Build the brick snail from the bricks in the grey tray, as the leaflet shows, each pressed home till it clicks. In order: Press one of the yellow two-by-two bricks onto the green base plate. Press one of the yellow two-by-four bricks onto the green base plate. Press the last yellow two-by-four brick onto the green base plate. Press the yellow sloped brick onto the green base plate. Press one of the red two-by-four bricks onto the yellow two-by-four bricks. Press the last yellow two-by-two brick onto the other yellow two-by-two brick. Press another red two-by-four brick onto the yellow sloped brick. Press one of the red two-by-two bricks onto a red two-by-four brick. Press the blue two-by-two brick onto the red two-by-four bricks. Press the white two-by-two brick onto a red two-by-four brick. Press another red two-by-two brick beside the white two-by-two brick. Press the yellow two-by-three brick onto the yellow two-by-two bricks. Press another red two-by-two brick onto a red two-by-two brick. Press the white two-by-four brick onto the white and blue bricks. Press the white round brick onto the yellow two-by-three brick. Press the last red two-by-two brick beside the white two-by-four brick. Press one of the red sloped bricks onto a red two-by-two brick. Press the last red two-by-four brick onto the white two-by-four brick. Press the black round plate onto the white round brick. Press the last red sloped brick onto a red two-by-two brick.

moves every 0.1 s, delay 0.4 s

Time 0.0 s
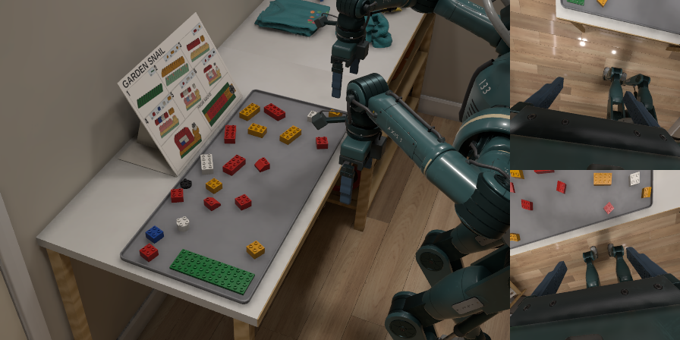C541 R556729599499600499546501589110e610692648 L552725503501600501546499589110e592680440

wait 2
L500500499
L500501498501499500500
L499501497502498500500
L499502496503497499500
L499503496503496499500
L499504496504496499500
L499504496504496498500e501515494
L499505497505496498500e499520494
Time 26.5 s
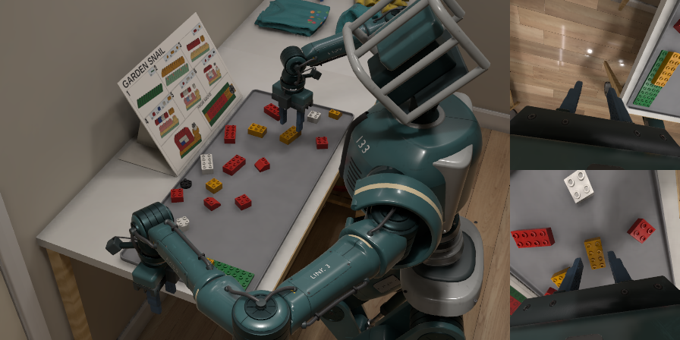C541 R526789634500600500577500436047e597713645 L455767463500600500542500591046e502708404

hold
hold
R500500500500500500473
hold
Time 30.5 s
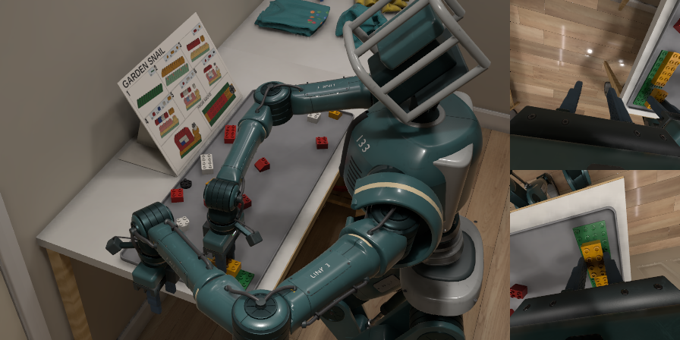C541 R483787503500600500458500409030e511723571 L455767463500600500542500591046e502708404

R498507501
R497514501
R497514501
R497509501
R498505501
R498504501
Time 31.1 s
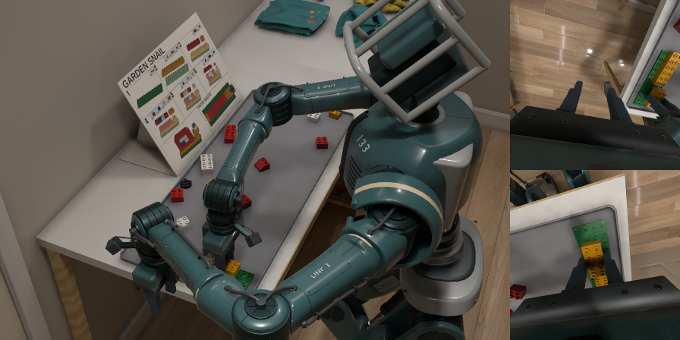C541 R482791503500600500458500409030e511725571 L455767463500600500542500591046e502708404

R499503501
R499504501
R499505501
R499506501
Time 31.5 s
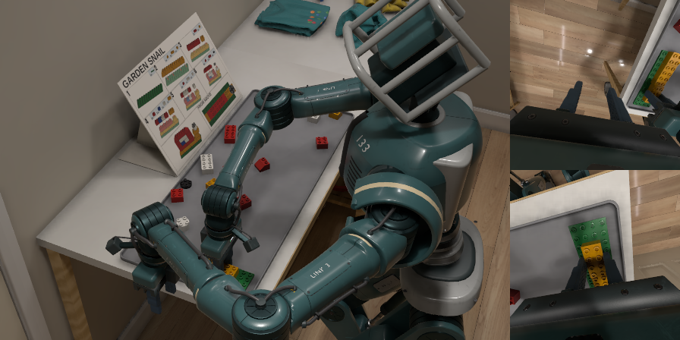C541 R482793503500600500458500409030e512726571 L455767463500600500542500591046e502708404

R499509501
R500512501
R499515501
R499517501
R499516501
hold
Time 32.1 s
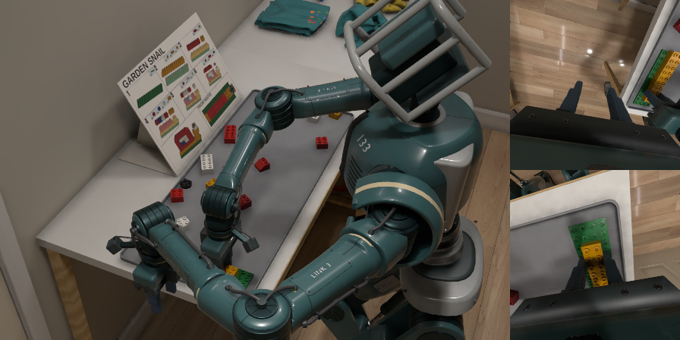C541 R482794503500600500458500409030e512727571 L455767463500600500542500591046e502708404

hold
hold
R500510501
R500505501500500499507
R500503501
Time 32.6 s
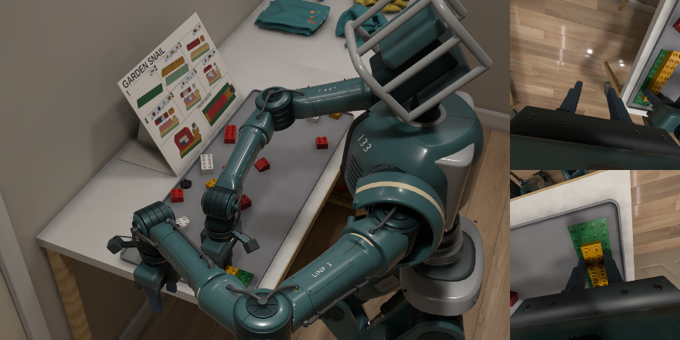C541 R482794503500600500458500409030e512727571 L455767463500600500542500591046e502708404

R499502500500500500511
hold
R500500500
hold
R501497500
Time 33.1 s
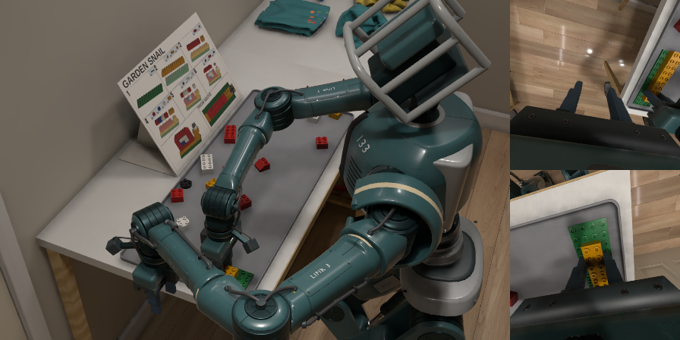C541 R481794503500600500458500409040e512727571 L455767463500600500542500591046e502708404

R501485501
R502473505500499500500
R510469522500495499500
R520472539500490499500
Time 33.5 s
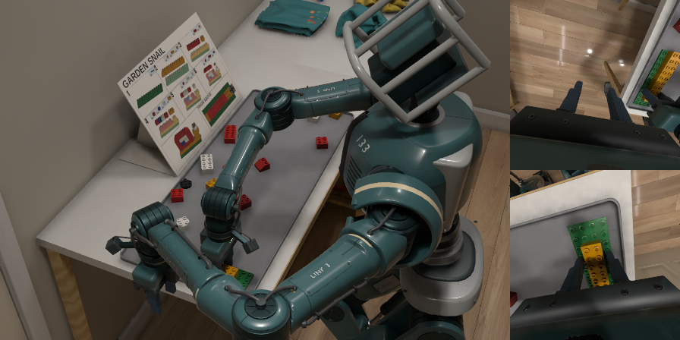C541 R482793503500600500458500409042e512727571 L455767463500600500542500591046e502708404

R525480551500487500500
R528487554501485500500e515486557
R529492556501485499500
R529495557500485499500
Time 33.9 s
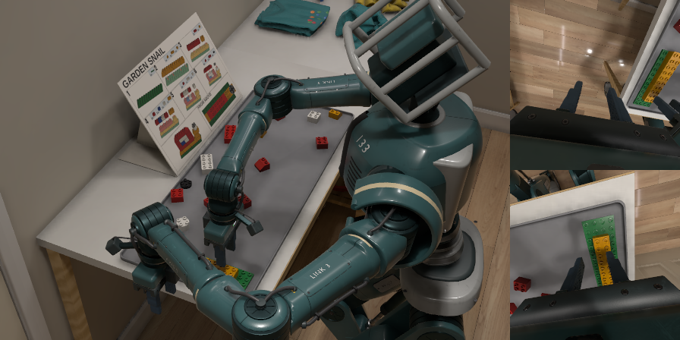C541 R486782512500600499465499406042e512720582 L455767463500600500542500591046e502708404

R529497557500485499500
R529498557501485499500
R529499557501485499500
R529500557500485499500
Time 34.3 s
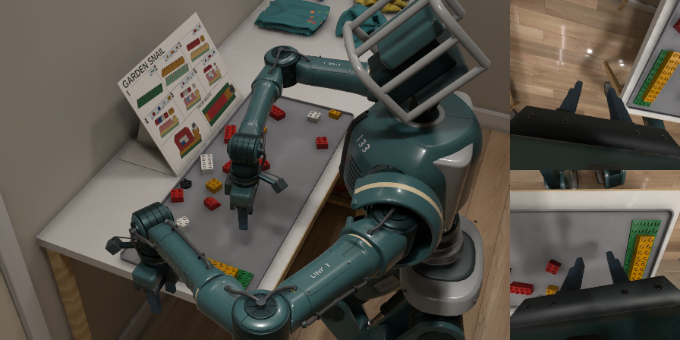C541 R499778538499600499488499401042e520716606 L455767463500600500542500591046e502708404

R529500557500485499500
R529501557500485499500
R529502556500485499500e565493533
R530503556500485499500
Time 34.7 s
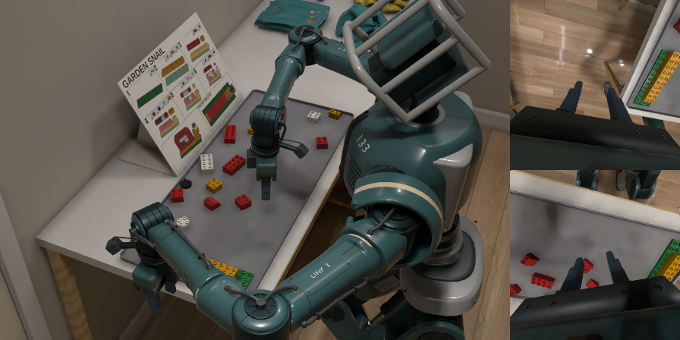C541 R509777559499600500507500400042e539715628 L455767463500600500542500591046e502708404

R529502556500485499500
R529503556500485499500
R528504556500485499500
R528504556500485500500
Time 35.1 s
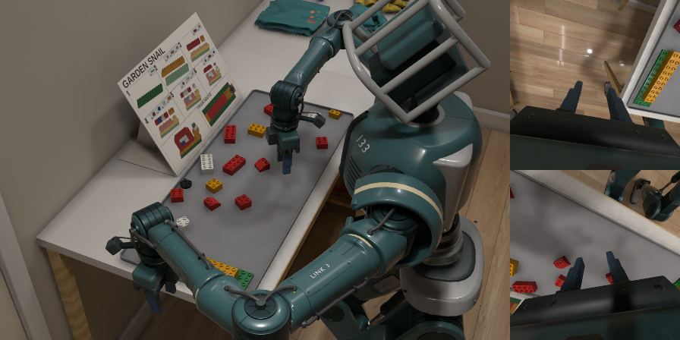C541 R523777586500600499531499405042e566712643 L455767463500600500542500591046e502708404

R529504556501485500500
R529505556501485500500
R528506555500485500500
R528506556500485500500
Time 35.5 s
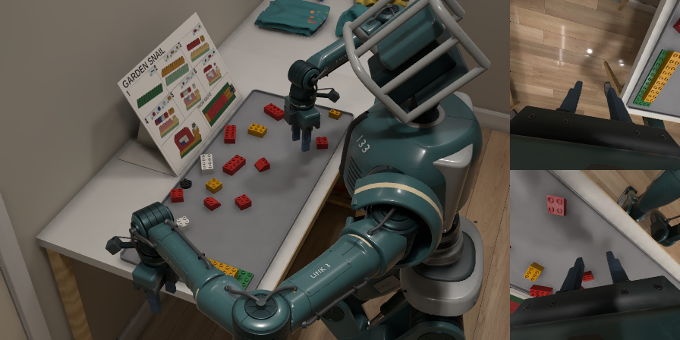C541 R535779610500600499551499414042e597712645 L455767463500600500542500591046e502708404

R528507555500485500500e533499486
R528508555500485500500e526501488
R526509554500485500500e518500491
R525511551500486500500e511499495
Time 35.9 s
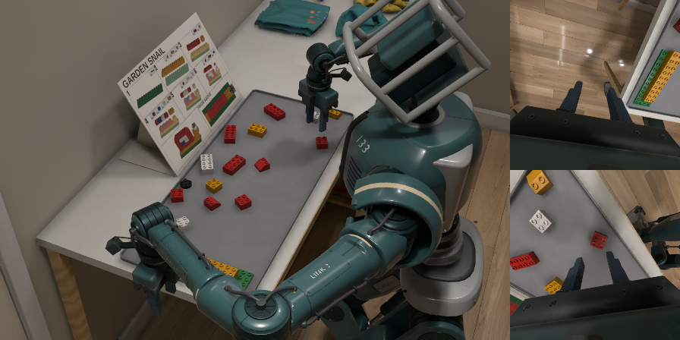C541 R547781634500600500568500427042e619710639 L455767463500600500542500591046e502708404

R521512540501489500500e506500497
R514512526501493500500
R507508513501496500500
hold
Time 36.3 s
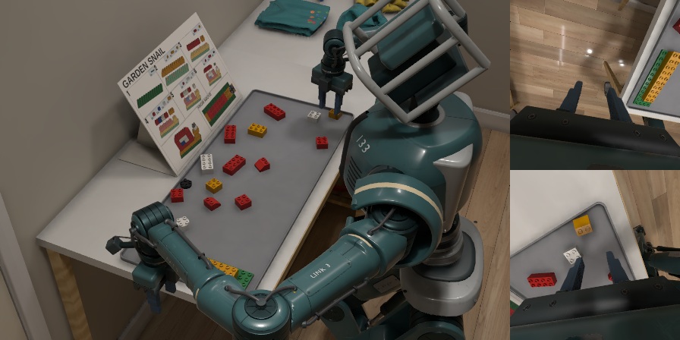C541 R559785656500600499581499442042e627710635 L455767463500600500542500591046e502708404

hold
hold
hold
hold
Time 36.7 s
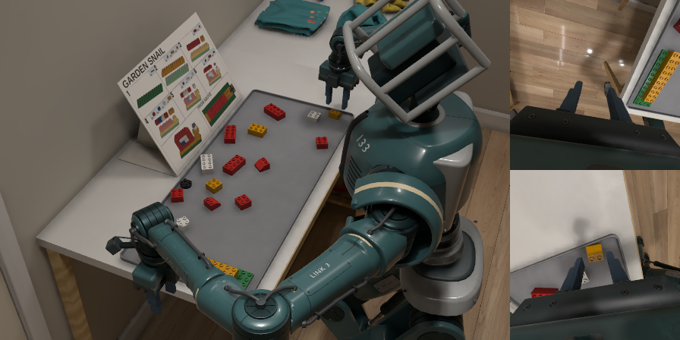C541 R561788661500600500584500446042e628710635 L455767463500600500542500591046e502708404

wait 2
R499509499500501500500
R499518499
R500519499
R500513500
R500506500
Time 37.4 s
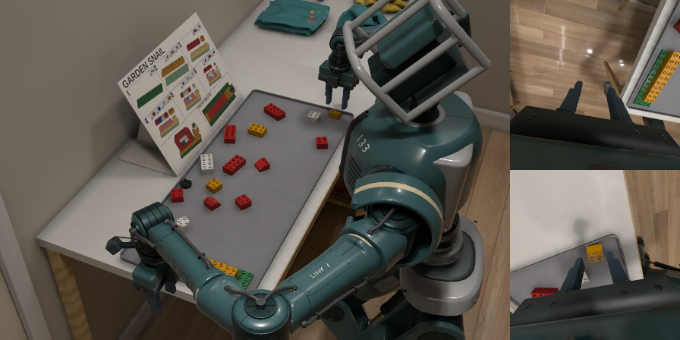C541 R561788661500600500584500446042e627710635 L455767463500600500542500591046e502708404

R500502500
hold
R500500500500500500478
hold
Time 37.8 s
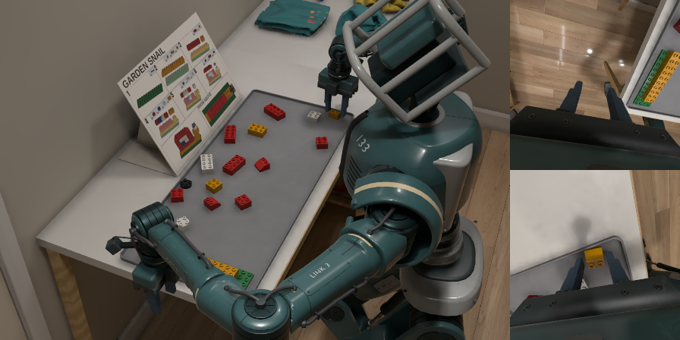C541 R561795660500600500584500445042e625710636 L455767463500600500542500591046e502708404

hold
hold
R500501500
hold
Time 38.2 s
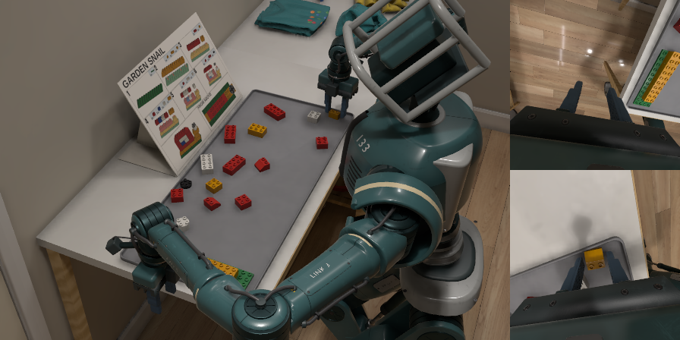C541 R561795660500600500584500445031e625710636 L455767463500600500542500591046e502708404

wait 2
R498489495500502500500
R494479486500504500500
R487477470500508500500e504502499
R481481455500511499500e499503501
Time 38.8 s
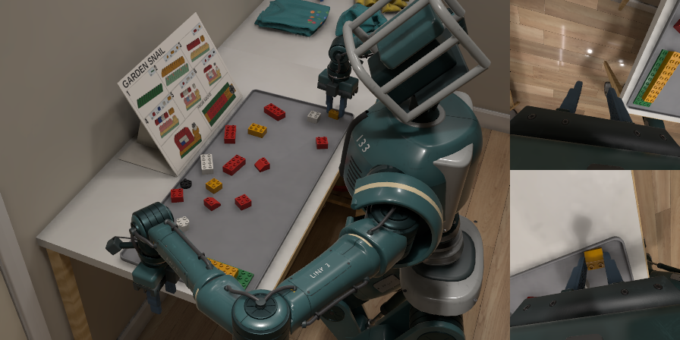C541 R561795660500600500584500445030e625710636 L455767463500600500542500591046e502708404

R478486446500513499500e491502505
R477489444500514500500e485501508
R477492444500515500500e478502511
R476493444499515500500
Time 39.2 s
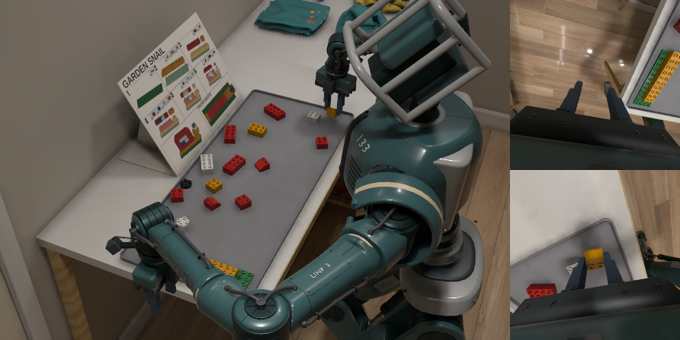C541 R555786646500600501576500435030e626711635 L455767463500600500542500591046e502708404

R476494444499514500500
R477495443500514500500
R477496443500515500500
R476497443500515500500
